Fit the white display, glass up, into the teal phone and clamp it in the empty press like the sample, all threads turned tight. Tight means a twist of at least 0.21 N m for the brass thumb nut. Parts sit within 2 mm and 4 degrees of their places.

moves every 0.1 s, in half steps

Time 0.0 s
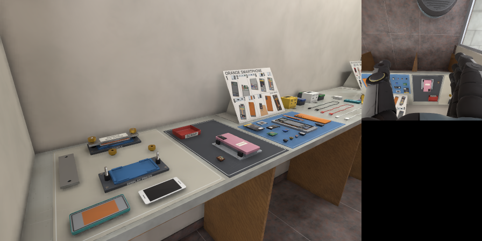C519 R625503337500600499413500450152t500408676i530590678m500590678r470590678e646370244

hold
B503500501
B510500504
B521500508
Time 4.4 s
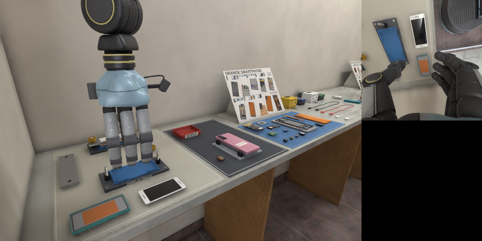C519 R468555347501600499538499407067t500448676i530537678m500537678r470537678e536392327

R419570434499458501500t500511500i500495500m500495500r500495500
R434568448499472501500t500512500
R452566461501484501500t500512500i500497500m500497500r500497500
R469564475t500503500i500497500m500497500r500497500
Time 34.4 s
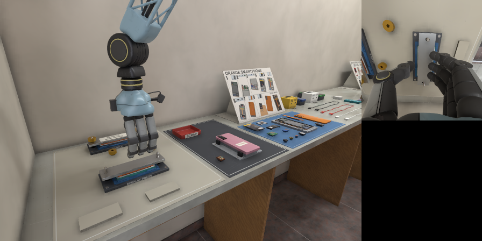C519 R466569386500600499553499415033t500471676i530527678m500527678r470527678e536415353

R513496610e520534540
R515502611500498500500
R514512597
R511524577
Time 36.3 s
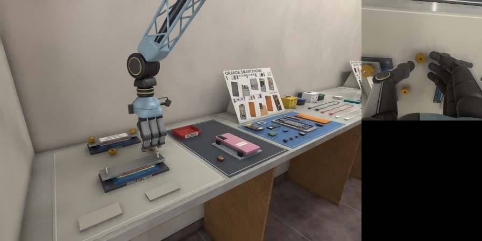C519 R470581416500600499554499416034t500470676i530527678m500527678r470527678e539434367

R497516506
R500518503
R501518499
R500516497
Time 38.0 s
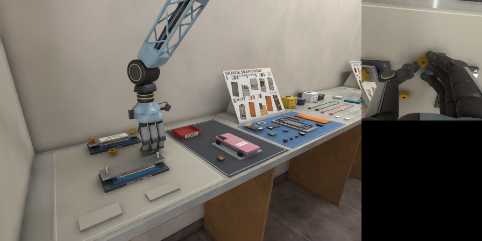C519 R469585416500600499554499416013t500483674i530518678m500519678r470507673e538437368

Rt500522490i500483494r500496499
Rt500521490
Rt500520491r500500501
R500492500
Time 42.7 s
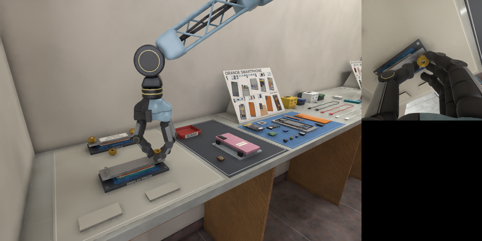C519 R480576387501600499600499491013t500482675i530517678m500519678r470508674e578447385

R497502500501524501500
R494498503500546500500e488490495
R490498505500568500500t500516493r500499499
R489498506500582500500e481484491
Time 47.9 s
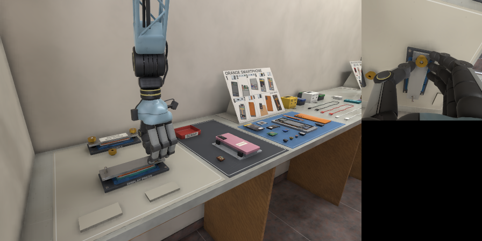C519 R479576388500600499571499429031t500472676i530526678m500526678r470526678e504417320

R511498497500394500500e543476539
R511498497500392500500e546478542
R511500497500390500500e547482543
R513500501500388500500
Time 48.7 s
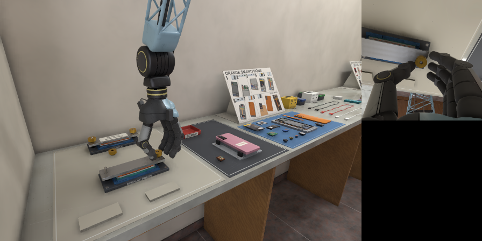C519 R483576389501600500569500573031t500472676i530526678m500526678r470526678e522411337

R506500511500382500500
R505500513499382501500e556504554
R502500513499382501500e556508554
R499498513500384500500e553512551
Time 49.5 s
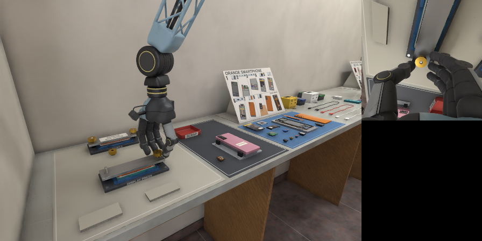C519 R482576393500600499421501562031t500472676i530526678m500526678r470526678e542415357

R490500505500390500500
R489500503500392500500
R489500501500394500500
R491500498500396500500e539528538
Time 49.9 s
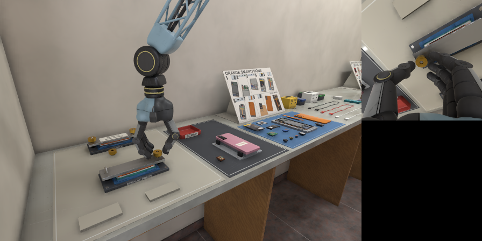C519 R481576394501600499400501499031t500472676i530526678m500526678r470526678e549420364

R490500496500396500500
R490500493499396501500
R490502493499396501500
R494500492500398500500
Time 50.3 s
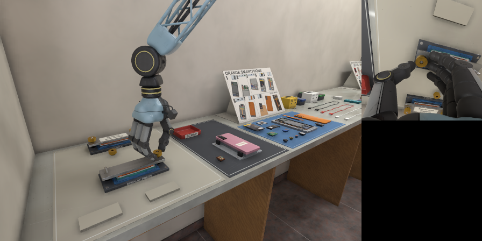C519 R478576393501600499433500425031t500472676i530526678m500526678r470526678e557426371

R495500490500400500500
R497500489500402500500e534528525
R498500490499404501500
R502500491499404501500
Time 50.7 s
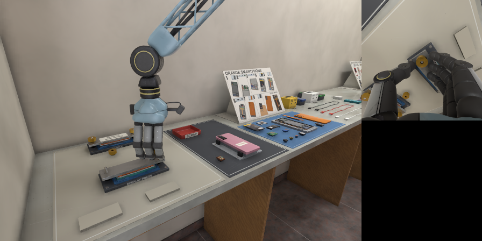C519 R478576391501600499497499400031t500472676i530526678m500526678r470526678e563431376

R502500489499404501500
R502500489501404501500t500502500m500498500
R504502490501404501500t500505500i500496501m500495500r500496501e531528520
R507500493500406500500t500505500i500493501m500495500r500493501
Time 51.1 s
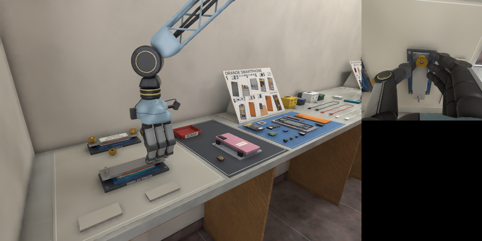C519 R478576389500600499561499421026t500474676i530525678m500523678r470524678e568436379

R508500494499412501500t500505500i500490500m500494500r500490500
R507500495499424501500t500502500i500494500m500494500r500494500
R506500497500440500500t500502499i500499499m500499499r500499499
R504500498500462500500t500511496i500496498m500495498r500496498
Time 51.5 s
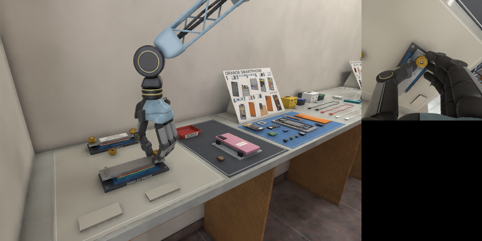C519 R480576388501600499591499460020t500477676i530518678m500520678r470517678e573440382

R500500500500486500500t500519492i500492496m500490496r500492496
R497500500500520500500t500523490i500489496m500487495r500490496e497500500
R496500502500550500500t500520492i500491497
R496498504500574500500t500519491i500491497m500486495
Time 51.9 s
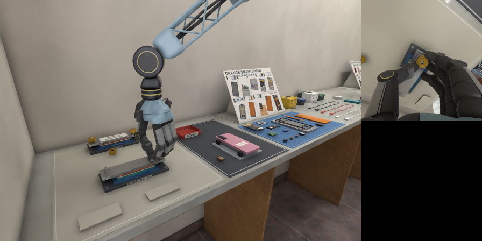C519 R479576388500600499583499444015t500481675i530516677m500520678r470508674e573440382

R495498506501588499500e474476484
R496498507501596499500e474476484
R496500507500600500500e461460472
R498498509500600500500e450448463
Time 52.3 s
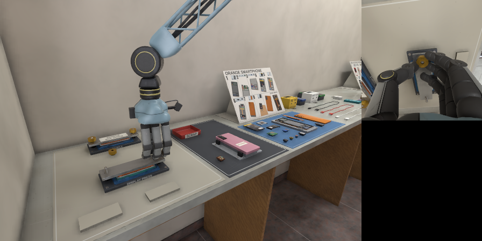C519 R478576390500600499531499405015t500482674i530516677m500520678r470507674e566435378

R500498508500602500500
R500498508500604500500
R503498508500604500500
R503498508501604499500
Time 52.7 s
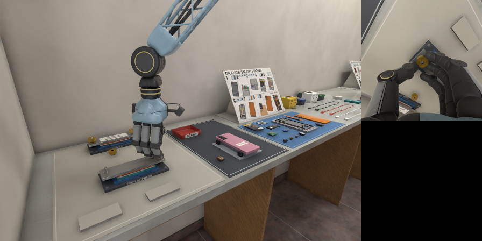C519 R478576392500600499462499408014t500482674i530516677m500520678r470507674e558427372

R505498507501604499500
R507498507500606500500e469474472
R509498505500606500500t500517492i500490496e470476473
R509498502500608500500e466476469
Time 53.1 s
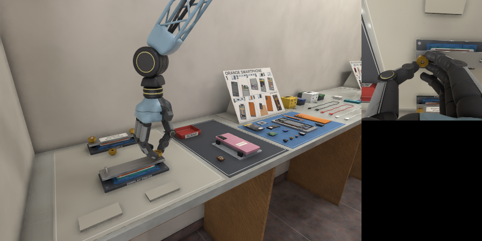C519 R480577394500600499410500457013t500482674i530516677m500518677r470507674e552422367

R510498501501610499500
R510498498501612499500
R508498497500614500500
R508498497500614500500
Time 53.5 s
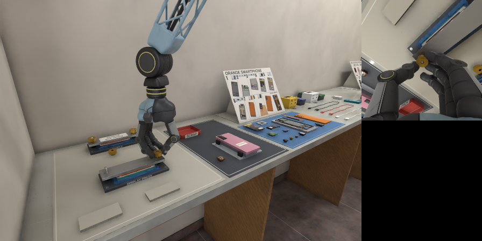C519 R482577394500600499405500533012t500482674i530515677m500518677r470507674e544417359

R508496494500614500500
R505496491501616499500
R504498490500618500500
R501496490500618500500e457488458
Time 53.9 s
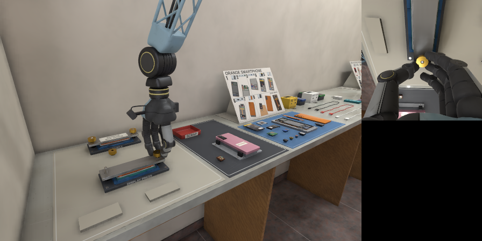C519 R484577392500600499458501591012t500482674i530515677m500518677r470507674e535413351

R500496492500620500500e457490458
R498498490501622499500
R495496490501622499500
R491496492500622500500
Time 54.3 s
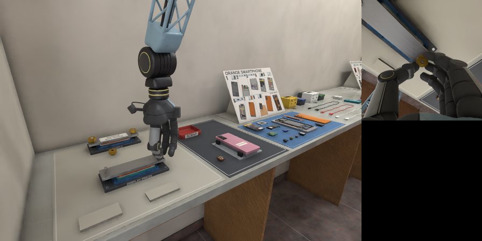C519 R484577389501600499539501592012t500482674i530515677m500517677r470507674e526411342

R490498493500622500500
R490496496500622500500
R489496498501620499500
R489498501501616499500e453510454
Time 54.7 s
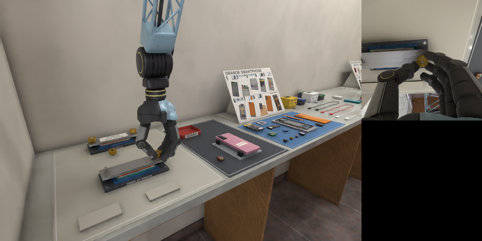C519 R482577387500600499590500543012t500482674i530515676m500517677r470507674e516412332

R490496502501614499500
R490496505501614501500
R492498506501614501500
R493496507500612500500t500509497i500495498m500495498
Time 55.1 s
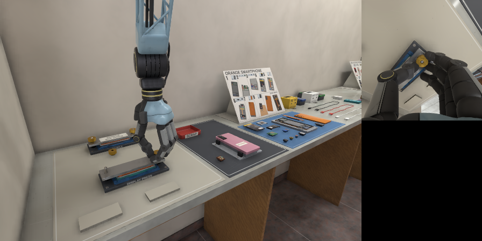C519 R479577387500600499590499457012t500482674i530515676m500517677r470507674e506416323

R495496509500610500500t500501500i500500501m500500501
R496498510501604499500t500499500i500501500m500501500r500501500
R498498509501584499500
R500498508501560499500t500501499i500501499m500501499r500502500
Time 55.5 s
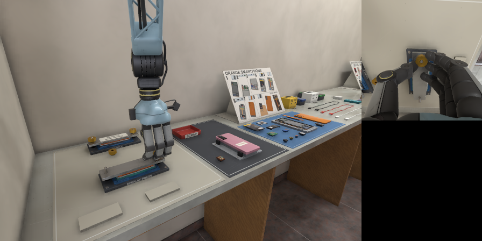C519 R478577388501600499551499414016t500479675i530516677m500518678r470508674e498421315

R503498506500534500500t500500499i500502500m500502500r500502500e484514482
Rt500497499i500506500m500505500r500506501
Rt500494500i500507501m500507500r500513503
Rt500493500i500507501r500513503
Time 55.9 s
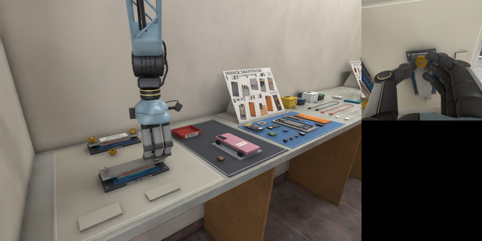C519 R479577389501600499538498408026t500474675i530522677m500524677r470517675e496423313

R501498501501498501500t500493501m500503501r500511503
R499498499501484501500t500496501
R500500497500464500500t500500501r500504502
R504500496500436500500r500502501
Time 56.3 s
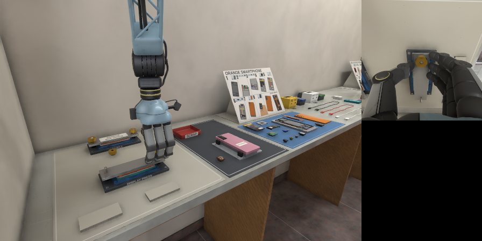C519 R479577389500600499549499413033t500470676i530525678m500526678r470524678e497421314

R508500494500412500500t500502500
R511498494500400500500r500501500
R511498497500398500500
R510500498500396500500
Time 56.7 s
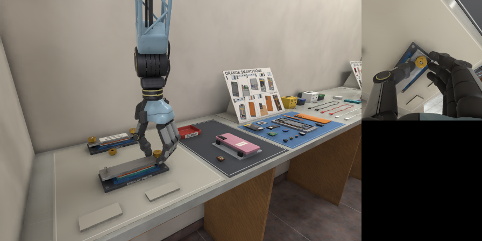C519 R480577388501600499592499462031t500471676i530525678m500526678r470526678e505416321

R511500499500394500500
R511498502500392500500
R512498505500390500500
R510498507499388501500
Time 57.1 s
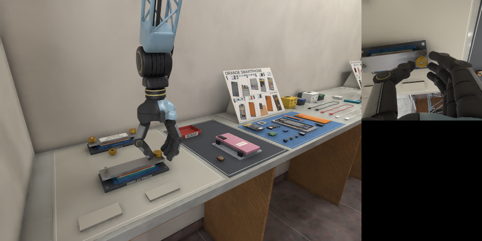C519 R483576388501600500589500546031t500471676i530525678m500526678r470526678e513413329

R510500507499384501500
R509500511500382500500e553494554
R505500513500382500500
R502500513500382500500
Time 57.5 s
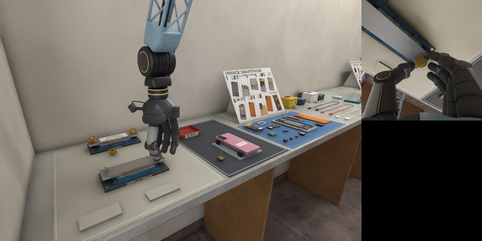C519 R484576390501600500525500597031t500471676i530525678m500526678r470526678e524411340

R501500511500382500500
R498500511500380500500
R495500512497382500500
R493500510497384500500
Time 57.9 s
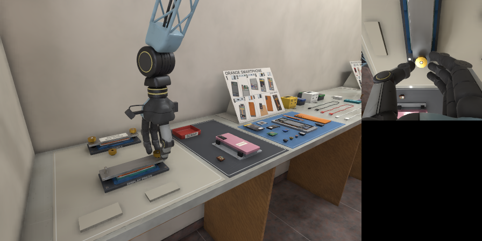C519 R483576392501600499453501588031t500471676i530525678m500526678r470526678e533413349

R492500509500386500500
R489500506501386501500
R489500503499386501500e547522546
R490500502499388501500e547524546
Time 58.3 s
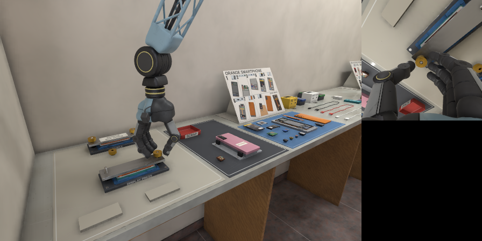C519 R481576394501600499401501516031t500471676i530525678m500526678r470526678e542416357

R490500502500392500500e543522539
R488500495500394500500
R488502492500394500500
R491500495499394501500
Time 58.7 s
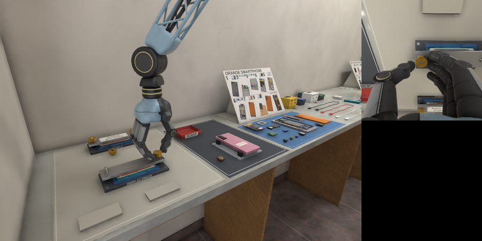C519 R479576393501600499413500451031t500471676i530525678m500526678r470526678e550421365

R494500492499396501500
R494500492500396500500
R495500490500398500500
R497500489499400501500
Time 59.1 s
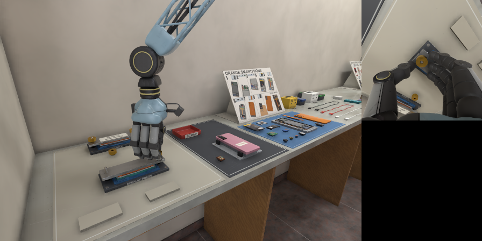C519 R478576391501600499477499403031t500471676i530525678m500526678r470526678e556426371

R501500490499400501500e538528529
R502500489501402501500e538528527
R502500489501404501500m500498500r500498500e534526523
R505500488499404501500t500504500i500497501m500495500r500495500
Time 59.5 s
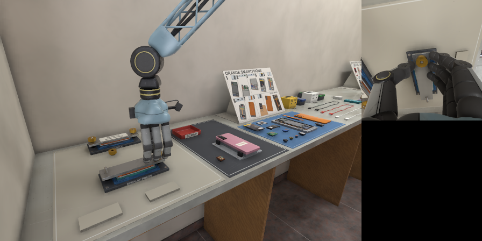C519 R478576389500600500545499411030t500471676i530525678m500525678r470525678e563431376

R507500493499404501500t500508500i500493501m500495500r500494500
R508500494500408500500t500510500i500494500m500494500r500494500
R507500495500422500500t500505500i500494500m500494500r500494500
R505500494500440500500t500501499i500499499m500499499r500499499
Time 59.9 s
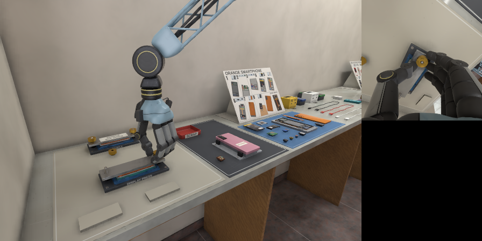C519 R479576388500600499588499452019t500477676i530518678m500520679r470518678e569436379

R506502497500462500500t500510496i500495498m500495498r500496498
R503502500500486500500t500519492i500491497m500490496r500492497
R499500501500520500500t500524489i500489496m500488495r500489496e497500500
R497500503500550500500t500521490m500488495
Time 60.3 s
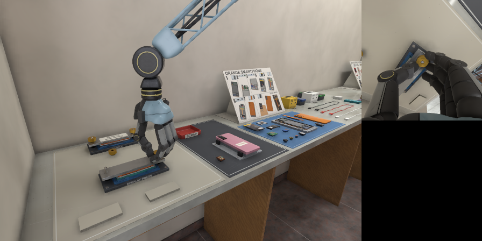C519 R479576388500600499591499458014t500481674i530515677m500519678r470511675e570437380

R497500506500574500500t500521491i500489496m500486496r500494498
R497498506500590500500t500520491m500487496e455456467
R498498509500598500500
R499498510500602500500i500489496
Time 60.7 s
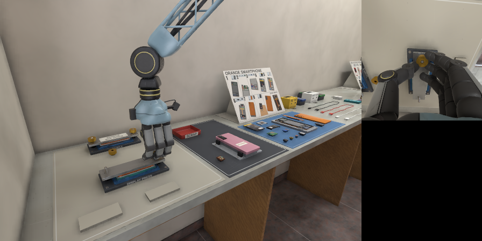C519 R478576389500600499547499411012t500482674i530515677m500517677r470506673e563430375

R501498511499604499500
R502498510500604497500
R503498508501604499500
R506498508501606499500
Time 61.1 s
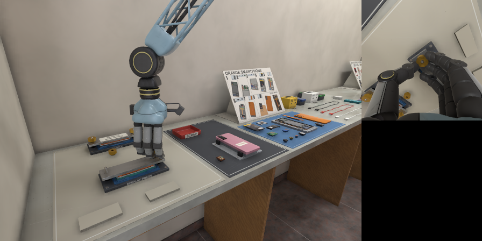C519 R477577392500600499477499403012t500482674i530515677m500517678r470505673e555425370

R506498508500608500500
R507498507500608500500t500519492r500501501
R509498505500610500500
R510498504501612499500
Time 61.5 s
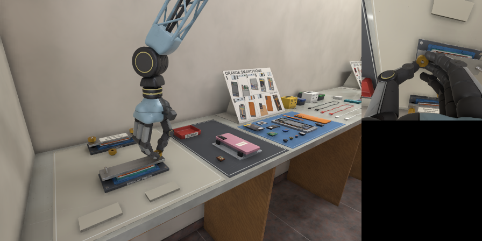C519 R479577394500600499417499445012t500482674i530515677m500517678r470506674e548420364

R510498501500614497500t500517493m500489496
R511498499500614500500r500501500
R510498498500614500500t500516493i500489496
R510498495500616500500i500490496m500490496e461482462
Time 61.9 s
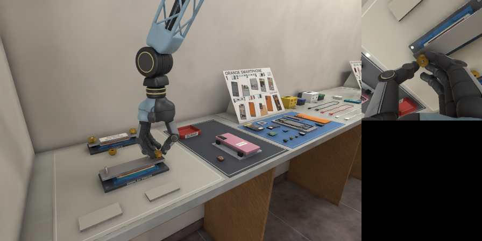C519 R482577394500600499401500510012t500482675i530516677m500518678r470507674e540416356

R508498494501616499500t500515494r500501500e460484461
R507498493501616499500e457484458
R505498491500618500500e454486455
R504498490500620500500e452488451
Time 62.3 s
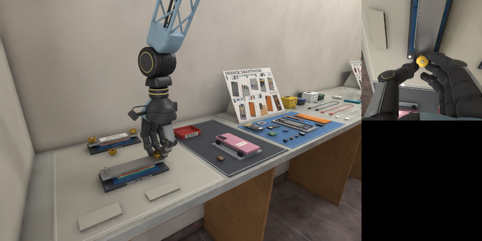C519 R484577392500600499447501585012t500482675i530515677m500517677r470508674e533413349

R501496490500622500500e451492450
R498496490501624499500e450494448
R497498489501624499500
R494498492501622499500
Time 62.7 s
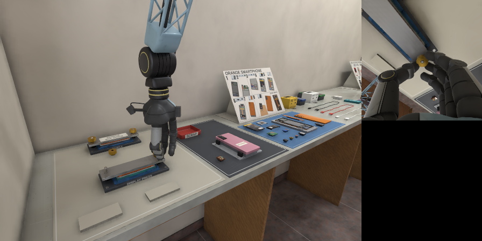C519 R484577389501600499529501596012t500482675i530515677m500517677r470508674e523412339

R493496493501620501500
R491496495501618501500
R490498496501618499500
R490498499501616499500
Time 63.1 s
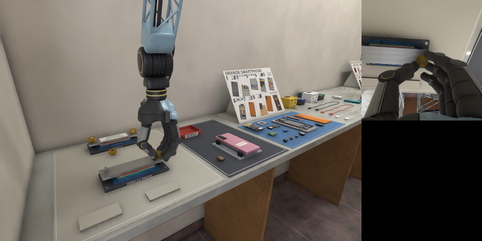C519 R483577387501600498590500544012t500482675i530515677m500517677r470508674e513413329

R489498501501614499500
R490496502503614500500
R490498505501612499500
R492498506500610500500t500513494i500491497m500492497
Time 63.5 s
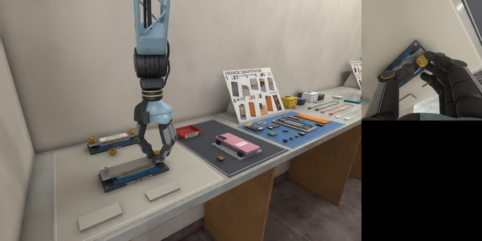C519 R480577387501600498595499469012t500482675i530515677m500517677r470508674e503417319

R495498509500606500500t500506498i500496499m500497499
R496498510503606500500t500499500i500501500m500501500
R498498509501598499500r500501500
R499498507501578499500i500501500m500501500r500502500
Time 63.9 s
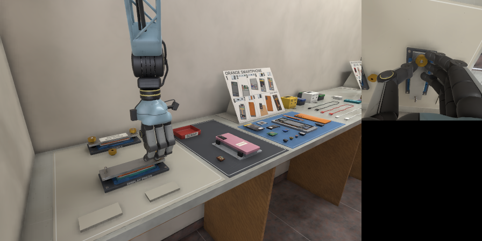C519 R478577388500600499553499416017t500478676i530516677m500518678r470508674e495423312

R500498506500552500500t500501499i500501500m500501500
R502500504500528500500t500500499i500503500m500503500r500503500
Rt500496499i500507500m500507500r500509501
Rt500493499i500508500m500508500r500513502
